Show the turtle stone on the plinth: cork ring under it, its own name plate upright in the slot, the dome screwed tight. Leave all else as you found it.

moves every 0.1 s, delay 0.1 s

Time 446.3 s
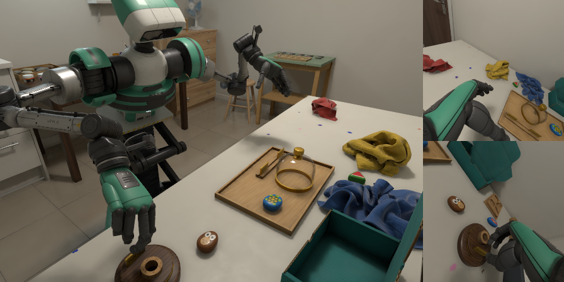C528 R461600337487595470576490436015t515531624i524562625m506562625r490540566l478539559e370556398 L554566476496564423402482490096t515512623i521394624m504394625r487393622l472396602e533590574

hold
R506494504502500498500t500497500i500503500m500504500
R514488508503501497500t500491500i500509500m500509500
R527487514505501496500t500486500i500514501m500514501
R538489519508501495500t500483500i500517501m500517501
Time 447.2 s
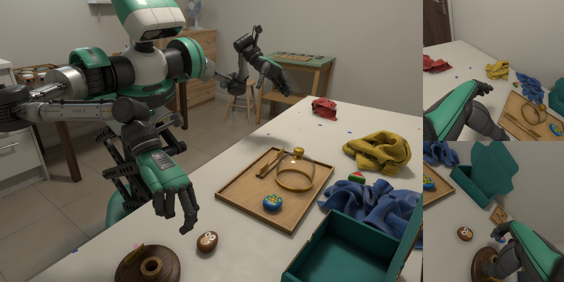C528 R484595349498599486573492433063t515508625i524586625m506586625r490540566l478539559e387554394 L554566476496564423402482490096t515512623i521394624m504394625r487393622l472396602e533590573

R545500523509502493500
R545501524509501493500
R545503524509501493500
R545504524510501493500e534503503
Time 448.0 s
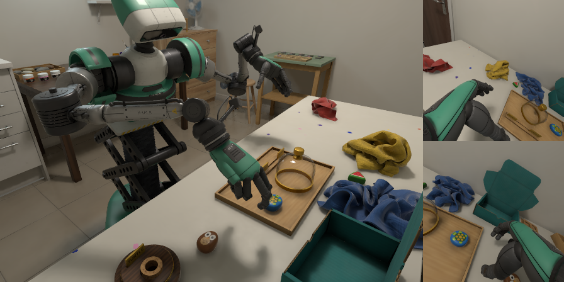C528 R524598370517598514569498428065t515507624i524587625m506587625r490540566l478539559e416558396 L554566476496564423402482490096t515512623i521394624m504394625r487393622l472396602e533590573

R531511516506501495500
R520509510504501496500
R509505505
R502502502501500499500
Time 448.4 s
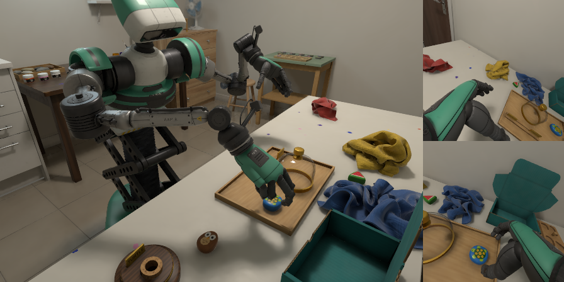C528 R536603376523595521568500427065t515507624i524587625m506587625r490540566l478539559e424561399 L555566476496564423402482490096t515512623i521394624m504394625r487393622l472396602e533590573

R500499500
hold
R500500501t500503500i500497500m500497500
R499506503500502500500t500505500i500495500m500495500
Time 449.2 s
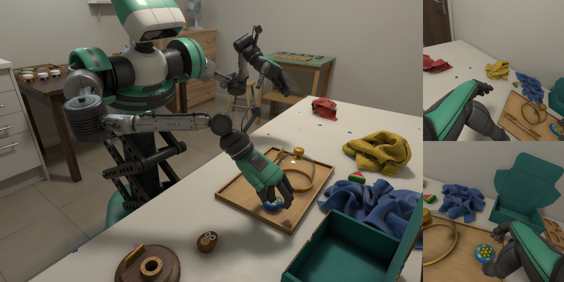C528 R536608378525595521565500424050t515516624i524581625m506582625r490540565l478539559e424564399 L554566476496564423402482490096t515512623i521394624m504394625r487393622l472396602e533590574

R503513504t500495500i500501500m500501501r500500501l500500501
R502507502t500496500
Rt499494500
hold
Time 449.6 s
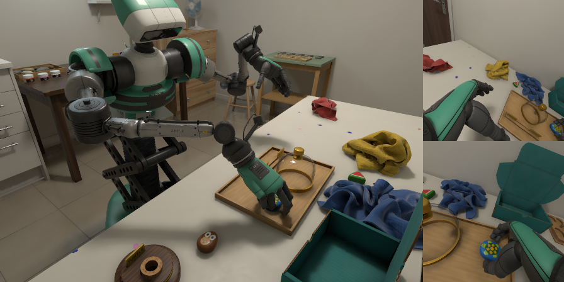C528 R538613380525595521564500423053t515513624i523581625m506581626r490540566l478539560e425565400 L555566476496564423402482490096t515512623i521394624m504394625r487393622l472396602e533590573

Rt500499500
Rt500504500i500497500m500497500
Rt500506500i500495500m500495500
Ri500495500m500495500
Rt500504500i500495500m500495500
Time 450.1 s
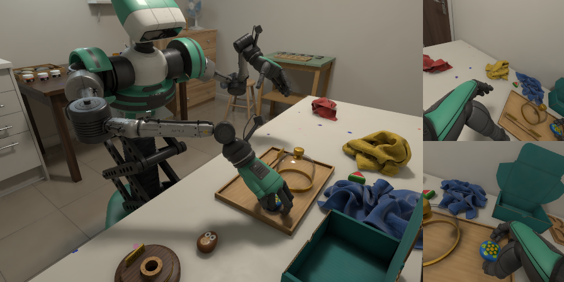C528 R538613380525595521564500423047t515516624i524578625m506578626r490540566l478539560e425565400 L555566476496564423402482490096t515512623i521394624m504394625r487393622l472396602e533590573

Rt500504500i500495500m500495500
Rt500499500i500495500m500495500
Ri500495500m500498500
Ri500495500m500500499
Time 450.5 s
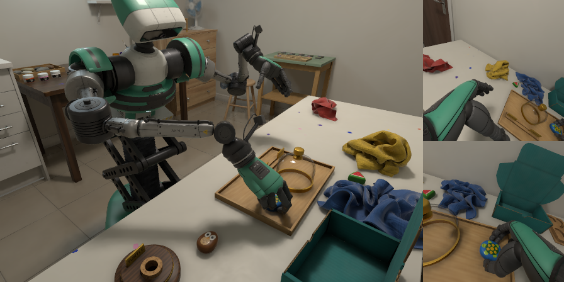C528 R538613380525595521564500423041t515517624i524573625m506573626r490540566l478539560e425565400 L555566476496564423402482490096t515512623i521394624m504394625r487393622l472396602e533590573

Ri500498500
Rt501507499m500496499r500500499l501500499
Rt501513499i500497499m500493499r500500497l501500497
Rt501516498i499494499m500492499
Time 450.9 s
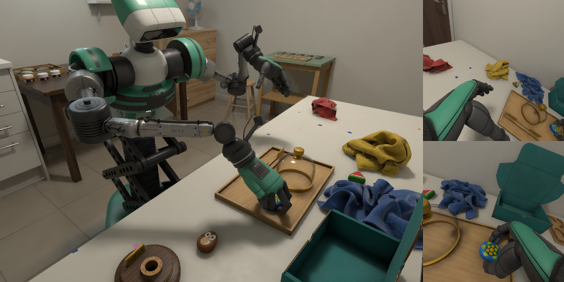C528 R538613380525595521564500423040t515517624i524571626m506572625r490540566l479539559e425565400 L554566476496564423402482490096t515512623i521394624m504394625r487393622l472396602e533590573

R500499500i499493498m500493498r500500497l501500497
R500493500t501515498i499492499m500492498r500500497l501500498
R500485500i499492498l501500498
R500480501m500492498r500500497l500500498
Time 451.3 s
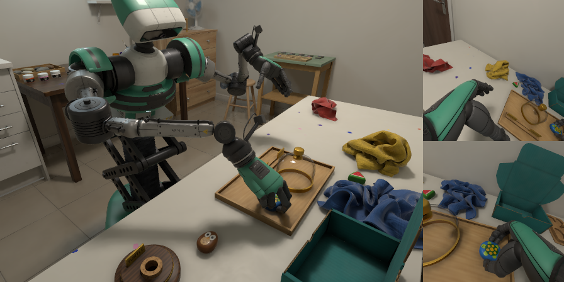C528 R538611380525595521564500423038t515518624i524570626m506571625r490540562l479539556e425564400 L555566476496564423402482490096t515512623i521394624m504394625r487393622l472396602e533590573

R499482501
R499489500t501516497r500501497l500500498
hold
Rr500501498l500501498
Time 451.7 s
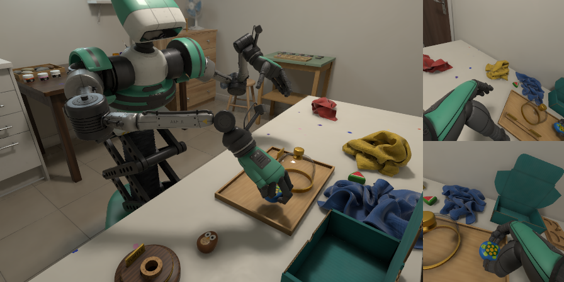C528 R537605380525595521564500423038t515518625i524570625m506571625r490540559l479539553e425562399 L554566476496564423402482490096t515512623i521394624m504394625r487393622l472396602e533590573

hold
R499498500
R494493496499503500500r499501499l500501499
R486488490499506500500
R474485482500509501500
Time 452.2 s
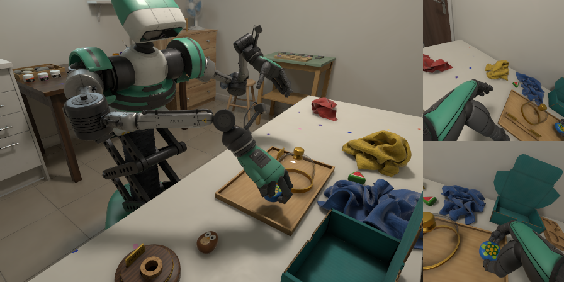C528 R536604378525595519562499421038t515518625i524570625m506571625r490541557l478541552e423561398 L555566476496564423402482490096t515512623i521394624m504394625r487393622l472396602e533590573

R464486475500512501500r500501499l500501499e472490490
R458487470500515501500
R457489469500515501500
R457492469500515501500
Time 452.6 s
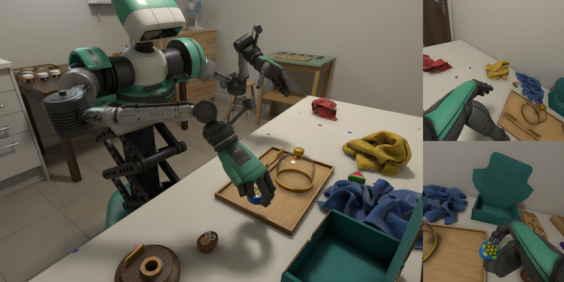C528 R521598368527595514546500411038t515518625i524570625m506571625r490542556l478542551e410558395 L554566476496564423402482490096t515512623i521394624m504394625r487393622l472396602e532590574

R457494469500515501500
R456495469500515501500e470495497
R456496469500515500500e471495498
R457496469500515500500e473497499
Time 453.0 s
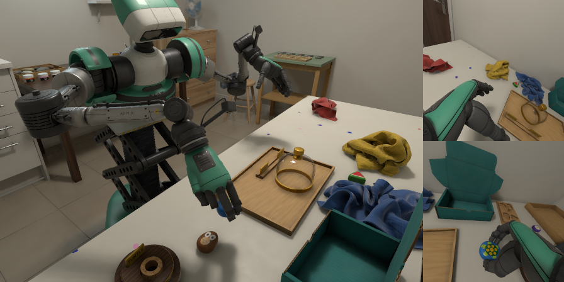C528 R502596354529595507525500403038t515518625i524570625m506571625r490542556l478542551e397557393 L555566476496564423402482490096t515512623i521394624m504394625r487393622l472396602e532590574

R457499469500515500500e475499500
R457500468500516499500e474500502
R457501469500515499500e475500503
R457505470500515499500
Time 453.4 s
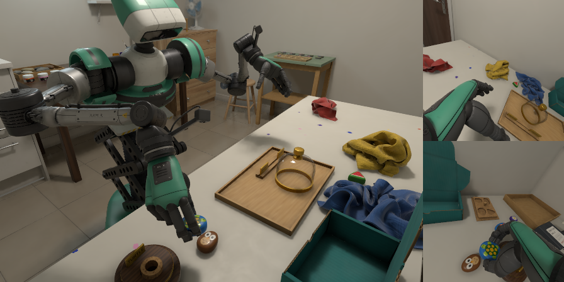C528 R484596341531595500503500400038t515518625i524570625m506571625r490542556l478542551e386556394 L555566476496564423402482490096t515512623i521394624m504394625r487393622l472396602e533590574

R460509472500514499500
R473512480500510499500
R486513489500505500500
R494509496500502500500
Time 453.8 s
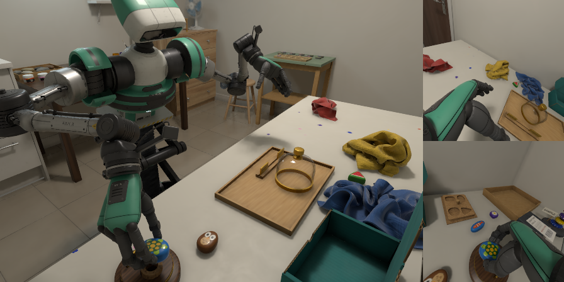C528 R470600331532595495486500401038t515518625i524570625m506571625r490542556l478542551e380558395 L554566476496564423402482490096t515512623i521394624m504394625r487393622l472396602e533590574

hold
hold
hold
hold
R500504501
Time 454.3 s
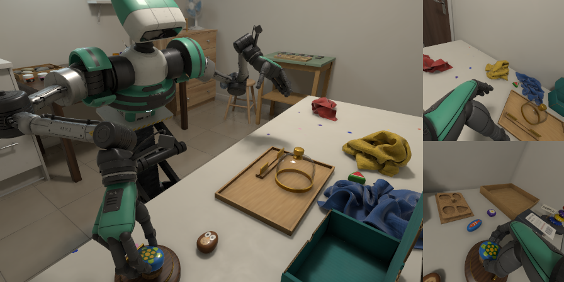C528 R469602330532595495485500401038t515518625i524570625m506571625r490542556l478542551e380559395 L554566476496564423402482490096t515512623i521394624m504394625r487393622l472396602e533590574

R500508502
R500509502
R500506501
hold
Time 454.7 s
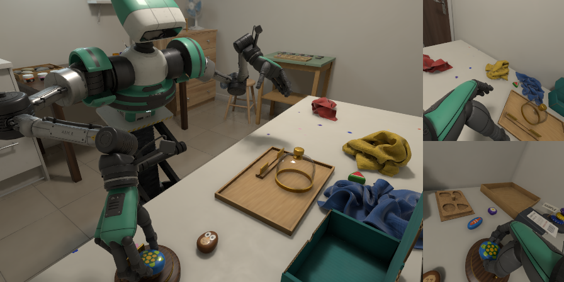C528 R469605331532594495485500401038t515518625i524570625m506571625r490542556l478542551e380559395 L554566476496564423402482490096t515512623i521394624m504394625r487393622l472396602e533590574

hold
R500502500
hold
Rt499512498i500495499m500494498r500501500
Rt500504500i500498500m500498500r500501500
Rt500499500i500501500m500501500r500499500
Rt500499500m500501500r500499500
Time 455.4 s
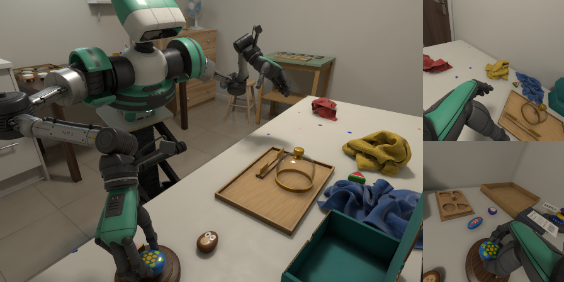C528 R469605331532594495485500401039t515517625i524571625m506572625r490543556l478542551e380560395 L554566476496564423402482490096t515512623i521394624m504394625r487393622l472396602e533590574

Rt500498500i500502500m500502500
Rt500498500i500502500m500502500
Rt500495500i500507500m500507500r500500501l500499501
Rt500495500i500509500m500508500r500499502l501497503
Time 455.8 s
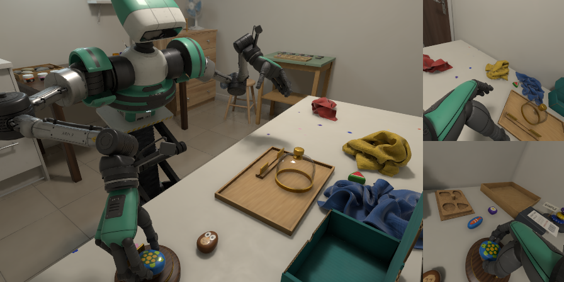C528 R469605331532595495485500401044t516515625i524573625m506574625r490542556l478542550e380560395 L554566476496564423402482490096t515512623i521394624m504394625r487393622l472396602e533590573

Rt500497500r500499506l500499504
Rr500499504l501498504
R499498500t500501500l501499505
R497492501r500500502
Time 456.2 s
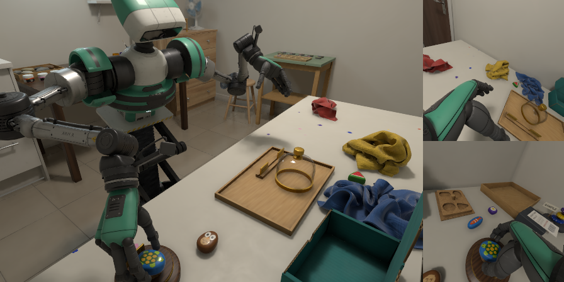C528 R469605331532595495485500401056t515511625i524581625m506582625r490541561l478539555e380560395 L554566476496564423402482490096t515512623i521394624m504394625r487393622l472396602e533590574

R495484502l500501503
R498478509499497501500r500500502l500500502
R504477518498492502500r500500502
R512479529497488504500r500500502e496491501
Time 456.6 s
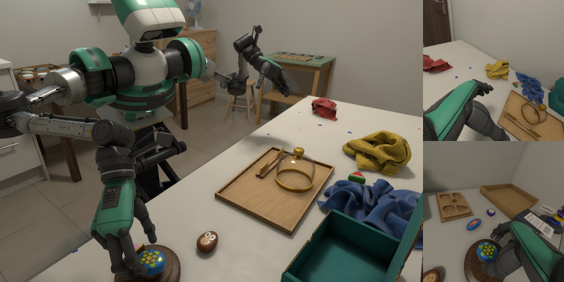C528 R468598333531595495488499401055t515512625i524582625m506582625r490541563l479539559e377558396 L554566476496564423402482490096t515512623i521394624m504394625r487393622l472396602e533590574

R519482536496485505500r500500502
R521484539495483505500r500500502
R521486540496483506500
R521487540497483506500
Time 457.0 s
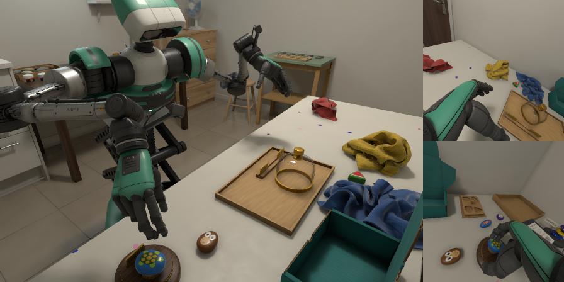C528 R476591348526596495510492401055t515512625i524582625m506582625r490541566l479539559e378555395 L555566476496564423402482490096t515512623i521394624m504394625r487393622l472396602e532590574

R522487540497483505500
R521487540497482505500e510493498
R521488540497482505500e512492498
R521489540498483505500e514493498
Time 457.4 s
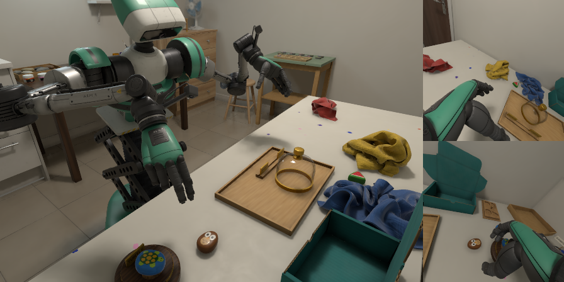C528 R485586365519598496536490407055t515512625i524582625m506582625r490541566l479539559e382553395 L554566476496564423402482490096t515512623i521394624m504394625r487393622l472396602e533590574

R522490541498483505500e517493498
R522490541498483505500
R522492541499482505500
R522492540499482505500
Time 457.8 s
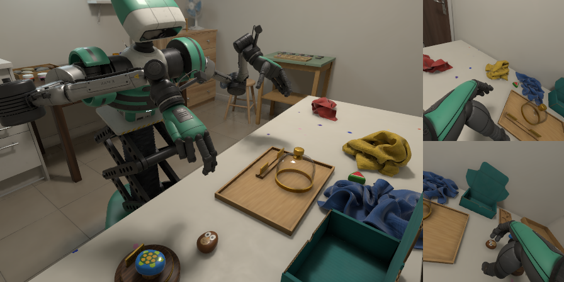C528 R494582382512599497559490420055t515512625i524582625m506582625r490541566l479539559e391550394 L554566476496564423402482490096t515512623i521394624m504394625r487393622l472396602e532590574

R521492540499483504500
R521494541499483504500
R522496541500482505500e526492502
R522499540500483505500
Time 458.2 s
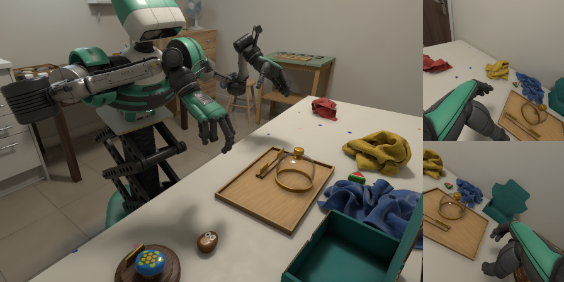C528 R503579399506600498578494438055t515512625i524582625m506582625r490541566l479539559e401548394 L554566476496564423402482490096t515512623i521394624m504394625r487393622l472396602e532590574

R520501538500484504500
R515504530500487503500
R510504520501491502500
R505503510
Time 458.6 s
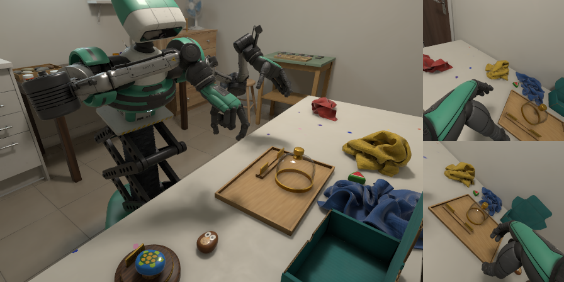C528 R511580413500600499590499456055t515512625i524582625m506582625r490541566l479539559e410548395 L555566476496564423402482490096t515512623i521394624m504394625r487393622l472396602e533590574

hold
R500500500500500500500
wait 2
B503501501
B510503504
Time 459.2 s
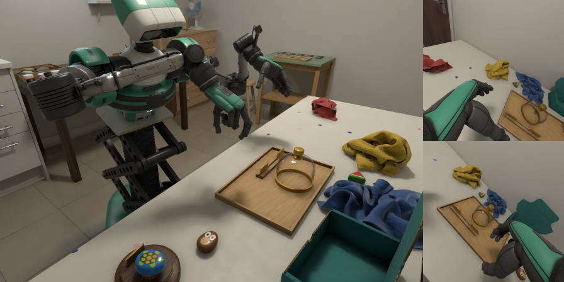C528 R512581415500600500591500458055t515512625i524582625m506582625r490541566l479539559e412548395 L555566476496564423402482490096t515512623i521394624m504394625r487393622l472396602e533590573

R500500499 B517505506
B523507508
R502501499 B528508510
B532509512
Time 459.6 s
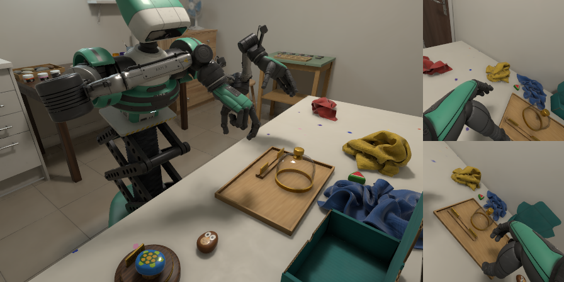C528 R521581413500600500591500460055t515512625i524582625m506582625r490541566l479539559e423548390 L562566475498564423402482488096t515512623i521394624m504394625r487393622l472396602e540590572

B535510513
B536511514
B536511514
B534510513
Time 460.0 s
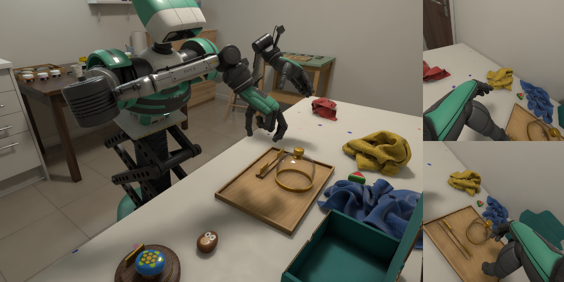C528 R539581410500600500593500463055t515512625i524582625m506582625r490541566l479539559e442548383 L578566473501564423403482485096t515512623i521394624m504394625r487393622l472396602e552590569

B532509512
B528508511
B522507508
B516505506
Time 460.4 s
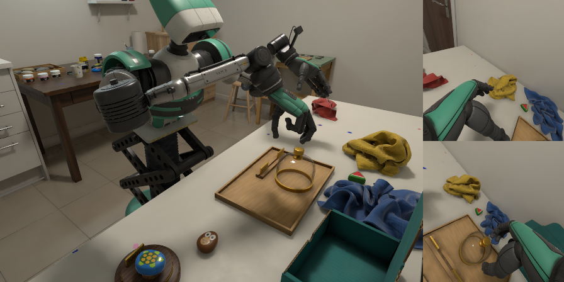C528 R555581407500600500594500466055t515512625i524582625m506582625r490541566l479539559e457548378 L592566472503564423403482481096t515512623i521394624m504394625r487393622l472396602e561590567

B509503504
hold
hold
R498505500t500502500i500498500m500498500
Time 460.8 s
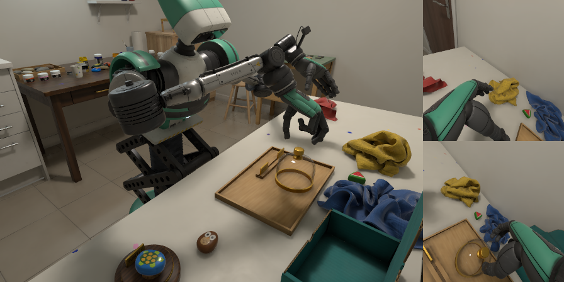C528 R559581407500600500595500467055t515512625i524582625m506582625r490541566l479539559e460548377 L595566472504564423404482480096t515512623i521394624m504394625r487393622l472396602e563590567

R499512499t500505500i500495500m500495500
R500517498m500495500
R500518499t499504500i500495500m500495500
R499515500t499504500i500495500m500495500
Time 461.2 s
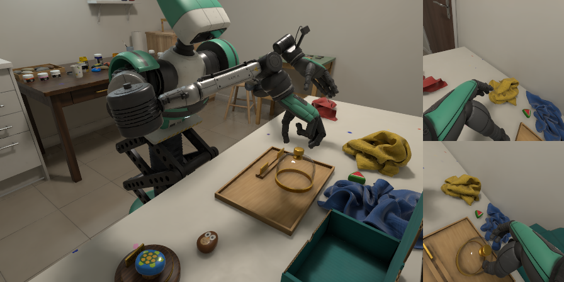C528 R558586407500600500594500467046t516516625i524577625m506577625r490541566l479539559e460551377 L595566472504564423404482480096t515512623i521394624m504394625r487393622l472396602e563590567

R499512501t500504500
R500507501i500498500
Rt501511498i499495499m500495498r500500498l500501499
Rt500501500i500499500m500499500r500499500l500500501
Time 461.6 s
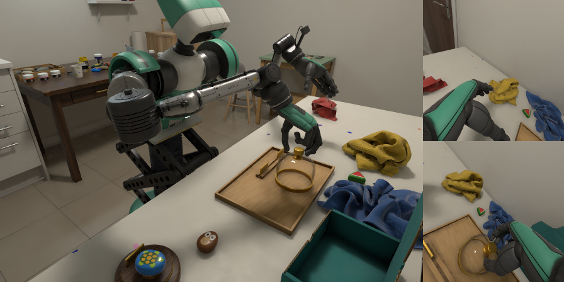C528 R558590407500600500594500467037t515520625i524573625m506573625r490541566l479539559e459552377 L595566472504564423404482480096t515512623i521394624m504394625r487393622l472396602e563590567

Ri500501500m500501500l500500501
Rr500500501
Ri500501500
hold
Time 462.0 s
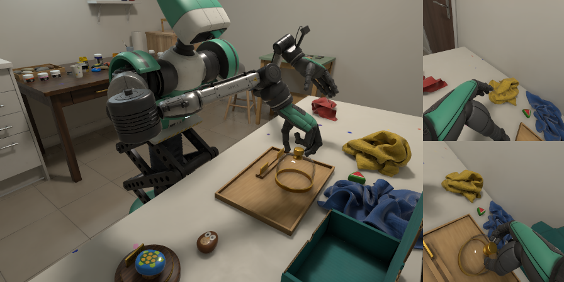C528 R558590407500600500594500467037t515521625i524573625m506573625r490540566l478539560e459552377 L595566472504564423404482480096t515512623i521394624m504394625r487393622l472396602e563590567

R501499500
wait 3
Rt500506500i500495500m500495500
hold
Rt500506500m500495500
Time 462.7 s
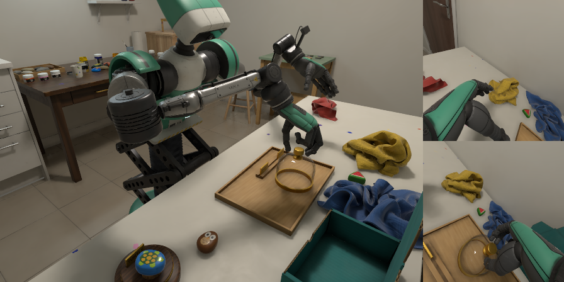C528 R558590407500600500594500467032t515524625i524570625m506570625r490540566l478539560e460552377 L595566472504564423404482480096t515512623i521394624m504394625r487393622l472396602e563590567

Rt500506500i500495500m500495500
Rt500505500m500495500
Rt500505500i500495500m500501500
Rt500503499i500499500m500498500
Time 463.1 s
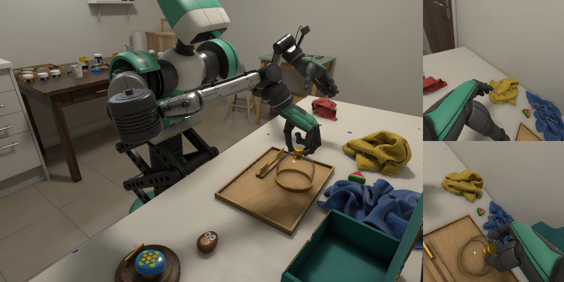C528 R559590407500600500594500467022t515529625i524565626m506567626r490540566l478539560e460552377 L595566472504564423404482480096t515512623i521394624m504394625r487393622l472396602e563590567

Rt501510497i499496499m500495498r500500498l501500498
Rt501512496i499495498m500493497r500500497
Ri499494498l501500497
R500496500t501512496i499493498m500493498r500500497l501500497
R499490500r500500497
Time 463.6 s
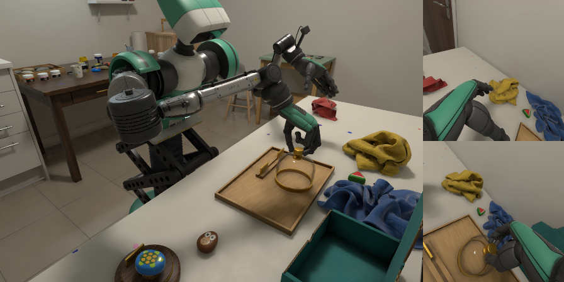C528 R558590407500600500594500467020t515530624i524565625m506565625r490540563l479539557e460552377 L595566472504564423404482480096t515512623i521394624m504394625r487393622l472396602e563590567

R500485500l501500497
R500484500r500500497
R499487500t501514497l500500498
Rt501515496i499493498m499492497r499501497l500500498
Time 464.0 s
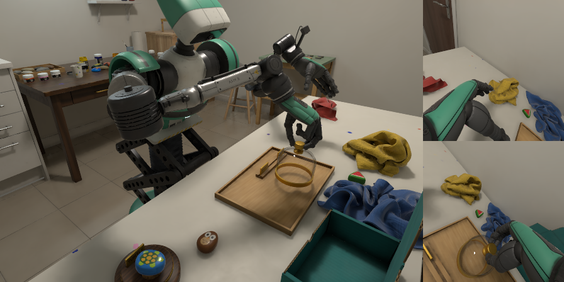C528 R558584407500600500594500467020t515530624i524565625m506565625r491540559l480539554e460550377 L595566472504564423404482480096t515512623i521394624m504394625r487393622l472396602e563590567

R500498500t501517495i499492498l500501498
Rt501518495i499491498m500491497
R500499501r500501499l500501499
R496496498500499500500r500501499l500501499
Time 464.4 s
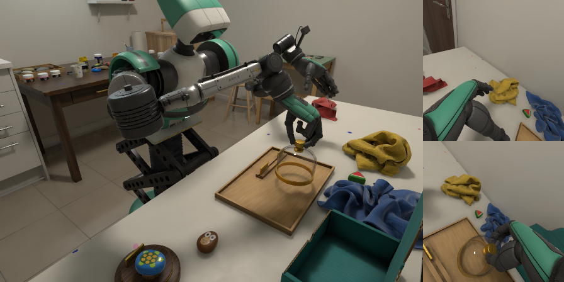C528 R558584407500600500594500467019t515531625i524564626m506565626r490541557l479540552e460550377 L595566472504564423404482480096t515512623i521394624m504394625r487393622l472396602e563590567

R491491493500496500500e487496496
R481486484500492500500e474496493
R471484475500487500500t502517494m499491496r500501499l500501499e460500491
R463485469500484500500e452504492
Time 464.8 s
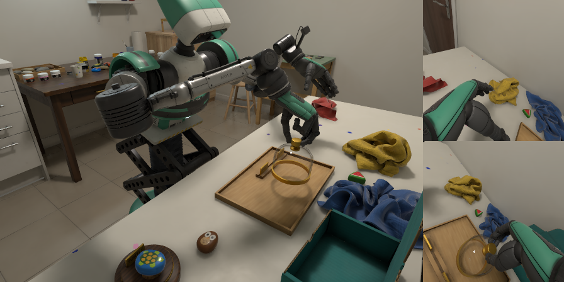C528 R551579401500600500598500478019t515531625i524564626m506565626r490542556l478541551e450549375 L595566472504564423404482480096t515512623i521394624m504394625r487393622l472396602e563590567

R460487467500483500500e451505495
R459488466500483500500e455504499
R460489466500483501500
R460490466500483501500
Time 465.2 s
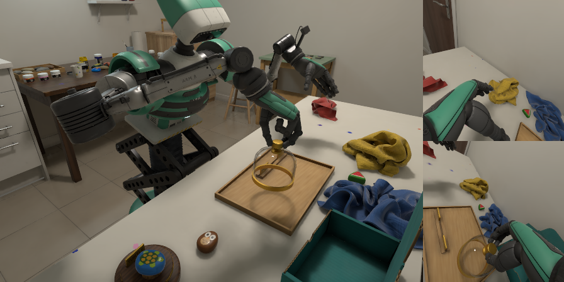C528 R534574387500600499600500503019t515531624i524564626m506565625r490542556l478542551e430551374 L595566472504564423404482480096t515512623i521394624m504394625r487393622l472396602e563589567

R459491466500483501500
R459491466500483500500
R459491466500483500500
R459492466500483501500
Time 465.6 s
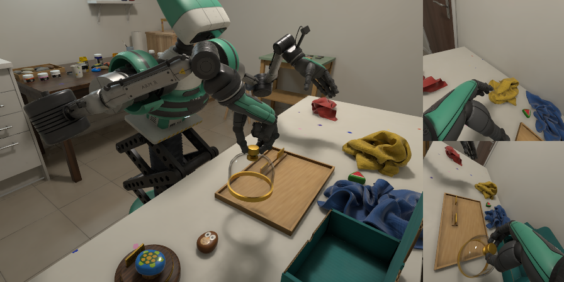C528 R516571373501600500596499528019t515531624i524564626m506565625r490542556l478542551e417553377 L595566472504564423404482481096t515512623i521394624m504394625r487393622l472396602e563590567

R460493466500482501500
R460494465500482501500
R459494465500483501500
R459495466500483501500e497497501
